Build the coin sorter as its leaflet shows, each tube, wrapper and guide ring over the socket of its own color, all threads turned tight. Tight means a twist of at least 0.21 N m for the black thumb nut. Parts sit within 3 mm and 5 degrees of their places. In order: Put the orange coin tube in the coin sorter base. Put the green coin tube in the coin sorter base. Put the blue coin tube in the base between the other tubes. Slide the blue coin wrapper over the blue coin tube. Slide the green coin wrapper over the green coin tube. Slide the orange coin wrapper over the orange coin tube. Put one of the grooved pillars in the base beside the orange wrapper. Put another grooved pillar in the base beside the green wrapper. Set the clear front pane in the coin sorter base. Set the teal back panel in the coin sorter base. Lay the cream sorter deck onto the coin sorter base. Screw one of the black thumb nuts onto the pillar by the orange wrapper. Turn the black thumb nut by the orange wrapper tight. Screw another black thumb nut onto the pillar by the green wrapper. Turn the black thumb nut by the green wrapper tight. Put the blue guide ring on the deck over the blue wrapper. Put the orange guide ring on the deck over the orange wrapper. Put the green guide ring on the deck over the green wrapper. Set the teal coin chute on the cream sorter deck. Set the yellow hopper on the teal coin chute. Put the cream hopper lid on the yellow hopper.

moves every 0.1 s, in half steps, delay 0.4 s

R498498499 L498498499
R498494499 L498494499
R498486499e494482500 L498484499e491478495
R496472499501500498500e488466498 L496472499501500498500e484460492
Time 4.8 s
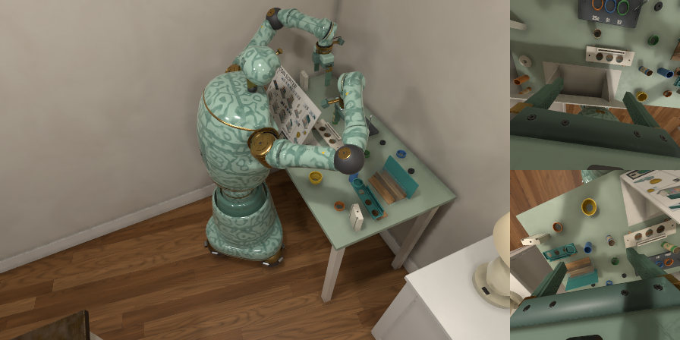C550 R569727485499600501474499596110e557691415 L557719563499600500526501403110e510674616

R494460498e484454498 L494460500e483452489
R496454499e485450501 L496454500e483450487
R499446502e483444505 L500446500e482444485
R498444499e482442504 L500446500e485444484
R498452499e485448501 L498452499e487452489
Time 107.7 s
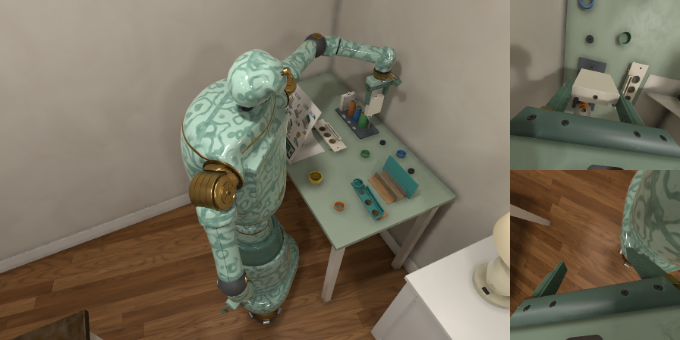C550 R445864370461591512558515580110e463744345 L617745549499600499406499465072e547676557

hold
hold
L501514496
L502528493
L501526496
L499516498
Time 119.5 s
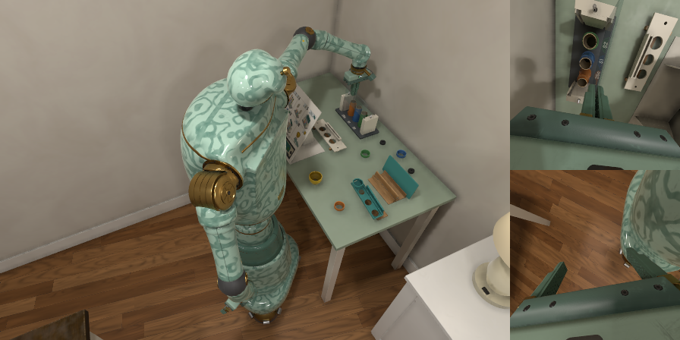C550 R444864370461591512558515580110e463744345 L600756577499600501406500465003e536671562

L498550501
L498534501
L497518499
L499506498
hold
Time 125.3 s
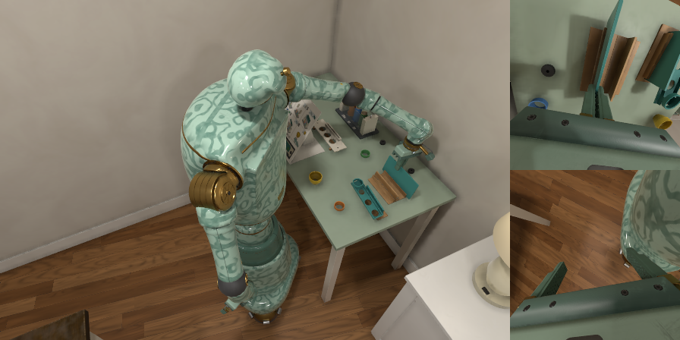C550 R444864370461591512558515580110e463744345 L631779475483598494409482464003e578701506

hold
L503480501
L508458504
L510438505
L511426507
L501420510e503456533
L487418519500502500500
L470418529499506498500
L459420535500508494500
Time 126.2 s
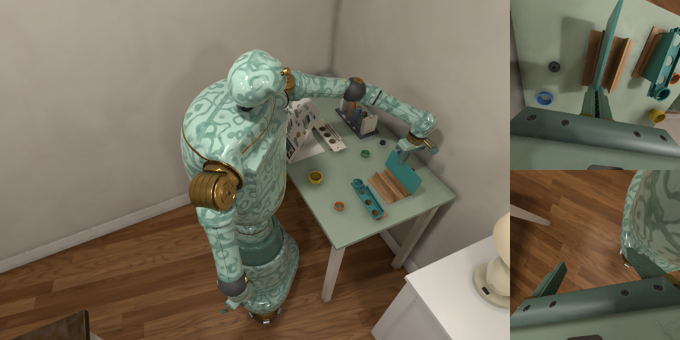C550 R444864370461591512558515580110e463744345 L632769476483598494408482464003e579697509

L453422537502510493500
L454420539502510493500
L456420538501508496500
L456422538501508497500
L462434532
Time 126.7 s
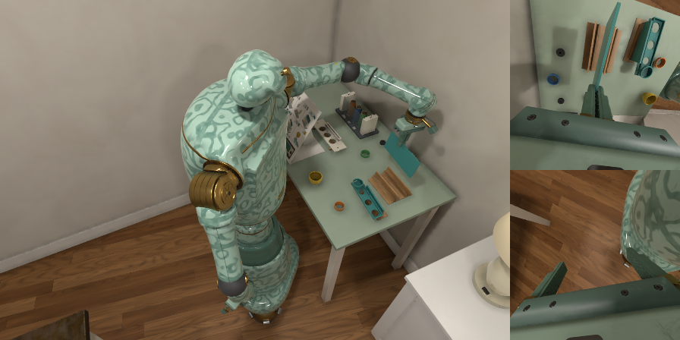C550 R444864370461591512558515580110e463744345 L626747483488599495406487468003e575686524

L470450523
L483474512
L495492504
hold
hold
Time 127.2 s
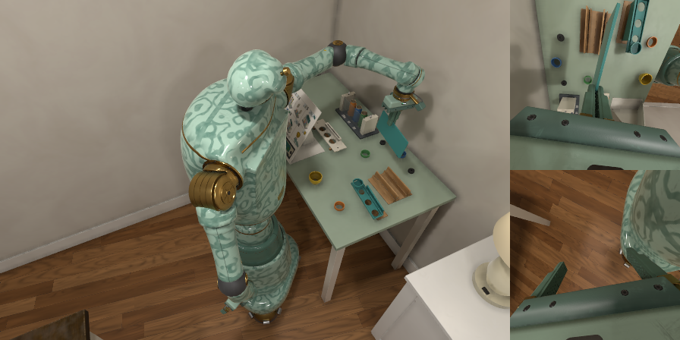C550 R444864370461591512558515580110e463744345 L615728492492600497404491474003e566677540

hold
B499505504
B496513510
B493521516
B491528521
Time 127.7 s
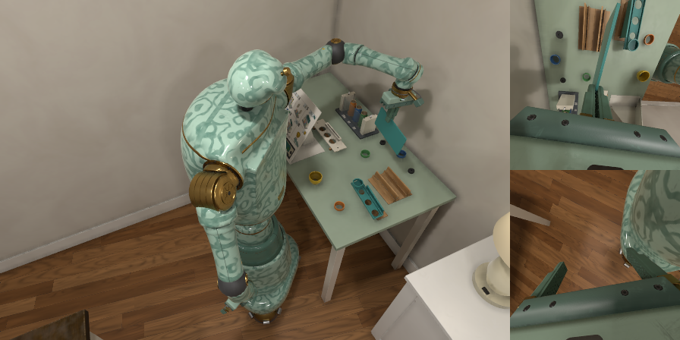C550 R445864370461591512558515580110e463744345 L614726493491600497404491474003e565676542

B489534525
B488538528
B487539530
B487539530
B488536528
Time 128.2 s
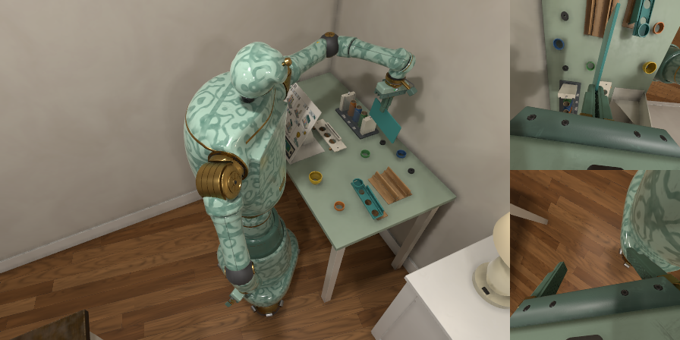C550 R449864380460591510554515583110e468744353 L612726512491600497405491469003e561676555

B490531524
B492525519
B495518513
B497510507
hold
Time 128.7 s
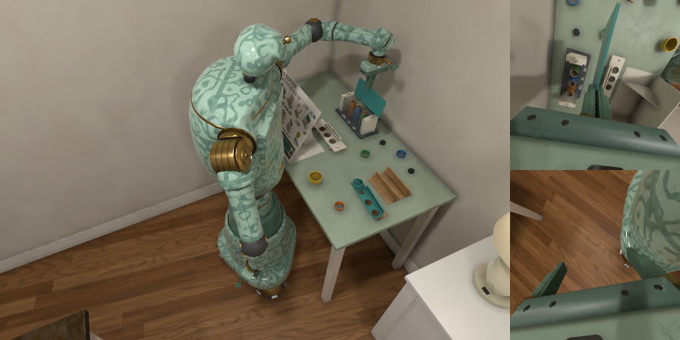C550 R458864400459591505544515588110e479744376 L604726549492600496409491459003e549676586

hold
hold
hold
hold
hold
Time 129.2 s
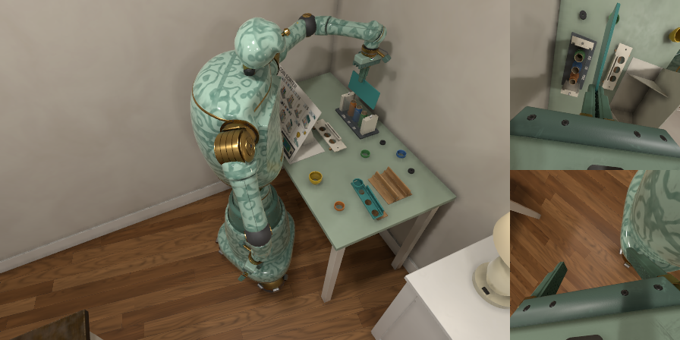C550 R460864406459591504541515590110e483744385 L601726560492600495411491456003e543676598

hold
R500502500 L500500500
R498512500e504512499 L500512500e502520500
R496526501e508528497 L500528500e504544499
R498534500e510536497 L500536500e504552501
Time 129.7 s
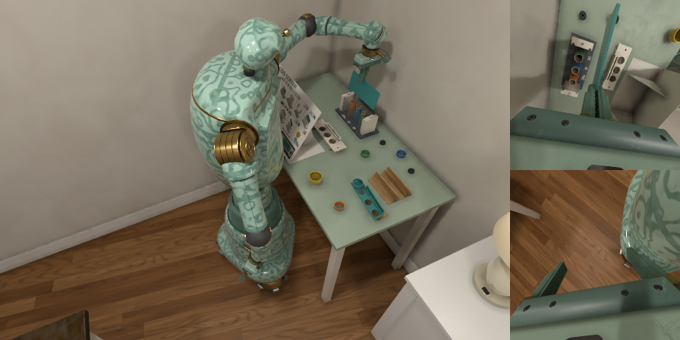C550 R460864406459591504541515590110e483744385 L601726560492600496411491456003e543676598

R502530500e510532497 L500530500e502544502
R502516500e508518497 L498514498e500528502
hold
R500500500 L498496500
hold
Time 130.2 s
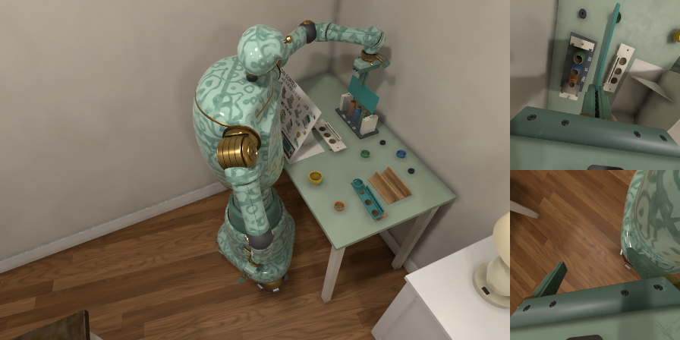C550 R459870406459591504541515590110e484749385 L602732560492600496411491456003e544683598

R500500500
L500500500
L510510517500502498500
L528522541501506496500
L543536563503510494500
L550548576505512491500
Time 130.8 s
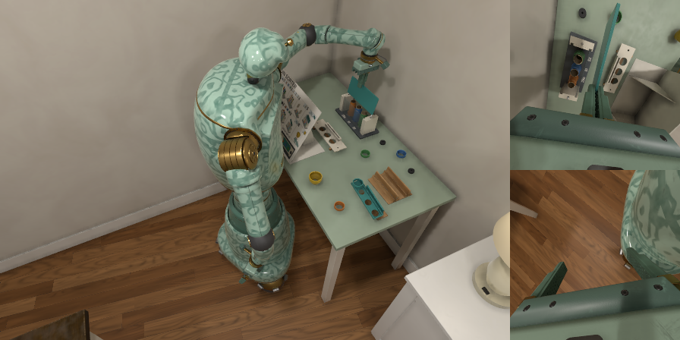C550 R460871406459591504541515590110e485751384 L601733560492600496411491456003e544687598

L542550571505510491500
L528548557505510491500
L515534534
L506514513
hold
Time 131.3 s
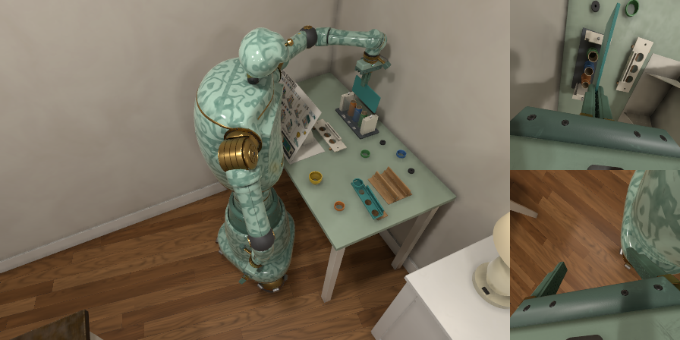C550 R460871406459591504541515590110e485751384 L610741572495600497408494461003e545690598

hold
hold
hold
L497492504498500498500
L497488506494500497500
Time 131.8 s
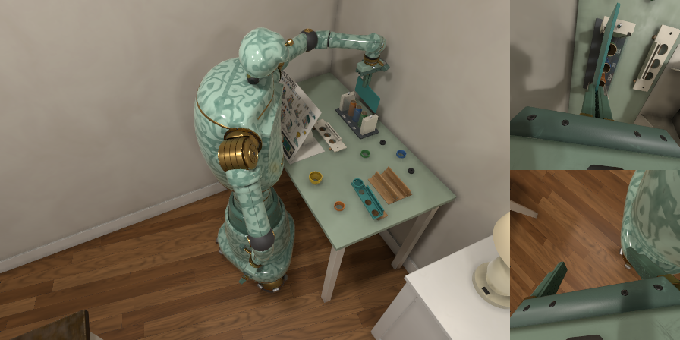C550 R460871406459591504541515590110e485751384 L614748581499600500406499465003e544692597

L497490508491500495500
L497494508493500495500
hold
L498498500498500500500
hold
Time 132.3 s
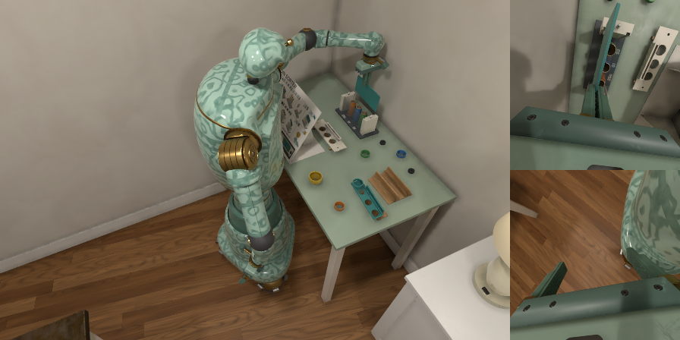C550 R460871406459591504541515590110e485751384 L613747581500600496406499466003e543692598

hold
L498510500
L498522500
L498524500
L500520502
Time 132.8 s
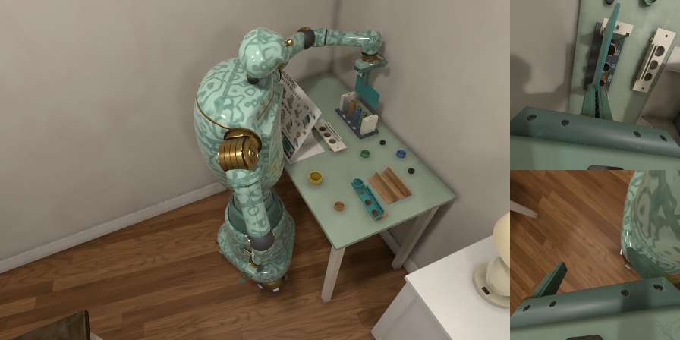C550 R460871406459591504541515590110e485751384 L613746582502600494406499465003e541691599

L500516500
L500510498
L498508500
L498508500
L498508500
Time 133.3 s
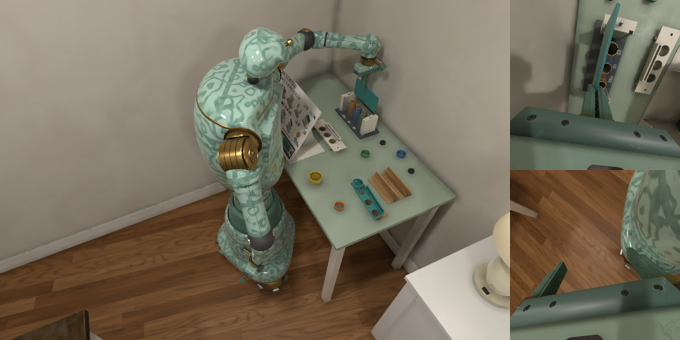C550 R460871406459591504541515590110e485751384 L613752583502600494406499465003e541693599

L500508500
hold
hold
hold
hold
